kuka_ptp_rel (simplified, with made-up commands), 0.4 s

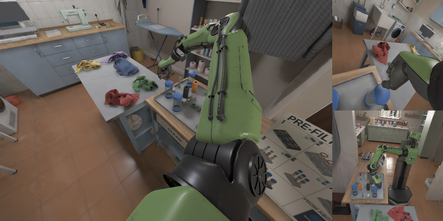R joints -43 121 62 52 99, 525 -522 173, 2 4 -100, 85 53 3, 15, tips 15 26 125, 15 68 125, 6 43 74, -10 40 66. Torso joints 632. Base. Head -49 48. Camera 102 -58 565, 44 -50 -75, -75 -66 0

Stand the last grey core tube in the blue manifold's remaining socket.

PTP_REL {A1 -4.42, A2 -1.78, A3 -9.67, A4 -3.44, A5 0.49}
GRIP(14.8)
